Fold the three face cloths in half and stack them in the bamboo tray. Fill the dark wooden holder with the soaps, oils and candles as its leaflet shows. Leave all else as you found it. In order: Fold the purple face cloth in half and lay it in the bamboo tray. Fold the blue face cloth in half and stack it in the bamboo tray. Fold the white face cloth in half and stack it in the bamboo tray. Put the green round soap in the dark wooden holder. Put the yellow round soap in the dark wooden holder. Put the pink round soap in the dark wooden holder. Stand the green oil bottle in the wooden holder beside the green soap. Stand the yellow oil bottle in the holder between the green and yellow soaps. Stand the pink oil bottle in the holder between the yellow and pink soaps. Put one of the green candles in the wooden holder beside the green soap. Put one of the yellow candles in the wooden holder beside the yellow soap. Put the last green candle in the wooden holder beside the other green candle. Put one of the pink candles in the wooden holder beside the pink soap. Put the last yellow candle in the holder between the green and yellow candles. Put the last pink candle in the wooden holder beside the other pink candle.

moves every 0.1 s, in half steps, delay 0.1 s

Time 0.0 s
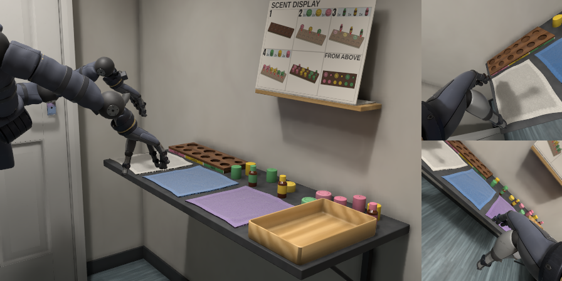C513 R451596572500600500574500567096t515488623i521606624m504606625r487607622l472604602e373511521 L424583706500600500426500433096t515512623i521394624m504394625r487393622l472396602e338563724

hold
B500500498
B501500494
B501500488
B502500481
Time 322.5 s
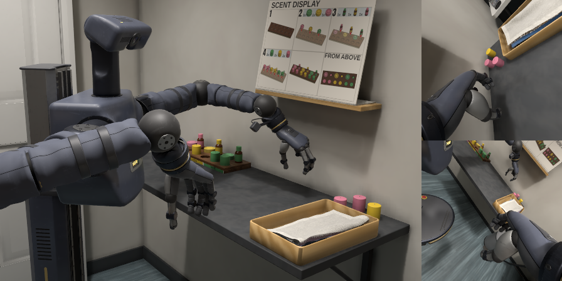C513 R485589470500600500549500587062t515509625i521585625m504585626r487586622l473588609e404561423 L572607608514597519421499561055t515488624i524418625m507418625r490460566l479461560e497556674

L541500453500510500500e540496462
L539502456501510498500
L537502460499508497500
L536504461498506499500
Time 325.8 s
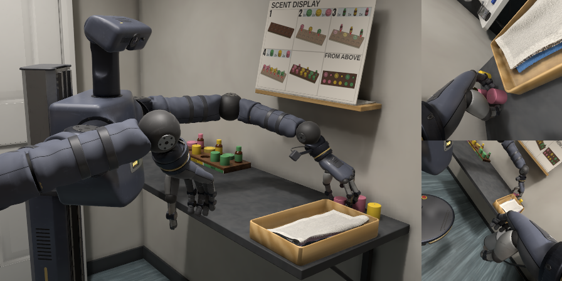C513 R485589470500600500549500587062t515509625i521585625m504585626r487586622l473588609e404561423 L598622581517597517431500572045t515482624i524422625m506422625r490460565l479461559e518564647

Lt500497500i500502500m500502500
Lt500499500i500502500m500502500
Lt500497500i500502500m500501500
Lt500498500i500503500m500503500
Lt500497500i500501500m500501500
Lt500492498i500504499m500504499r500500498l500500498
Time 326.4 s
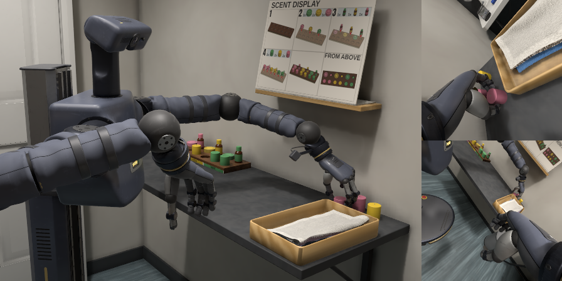C513 R485589470500600500549500587062t515509625i521585625m504585626r487586622l473588609e404561423 L598622581517597517431500572036t515478624i524427625m506427625r490460566l478461560e518564647

Lt501491498i499504499m500504499r500500497l501500497
Lt501490498i499506499m500505499
Lr500500497l501499497
Lt501490498i500506499m500505499r500500497
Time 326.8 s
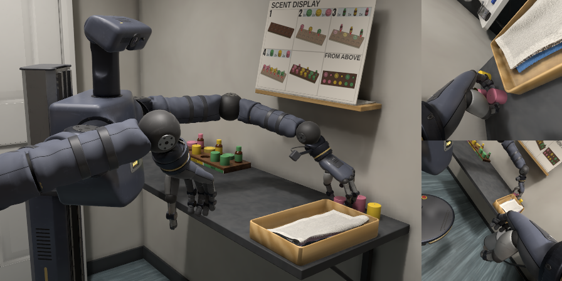C513 R485589470500600500549500587062t515509625i521585625m504585626r487586622l473588609e404561423 L598622581517597517431500572032t515475624i523428625m506428625r490460563l479461557e518564647

Lt501489498i500507499m500505499l500500498
Lm500506499r500500497l500500498
Lt501488498i499507499l500500498
Lr500499497l500499498
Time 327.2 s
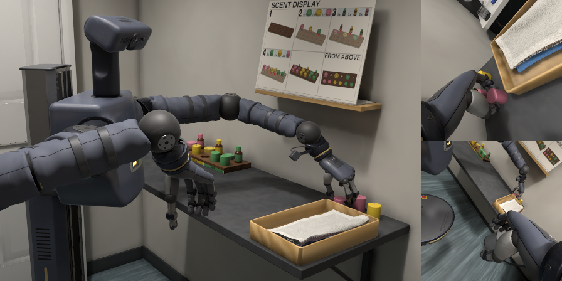C513 R485589470500600500549500587062t515509625i521585625m504585626r487586622l473588609e404561423 L598622581517597517431500572032t515475624i524428625m507429625r490460560l479460554e518564647

Lt501487497l500499498
Li499507499r500499498l500499498
hold
hold
L500496500r499499499l500499499
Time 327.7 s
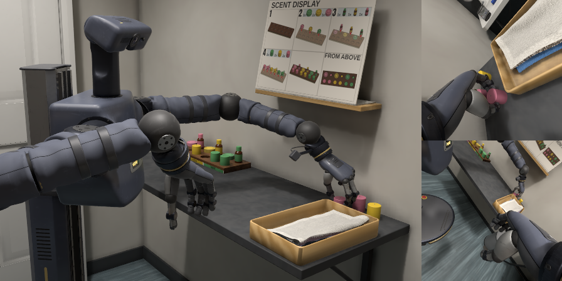C513 R485589470500600500549500587062t515509625i521585625m504585626r487586622l473588609e404561423 L598622581517597517431500572032t515475624i524428625m507429625r490459557l478459551e518564647

L500490500
L498484499
L498482499
L498480499
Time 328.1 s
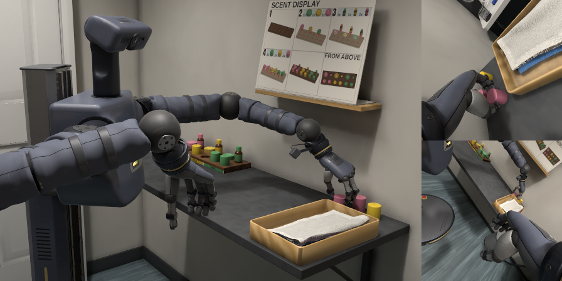C513 R485589470500600500549500587062t515509625i521585625m504585626r487586622l473588609e404561423 L598619581517597517431500572032t515475624i524428625m507429625r490458556l478458551e518562647

L498480499
L498480499
L496480502
L488482507
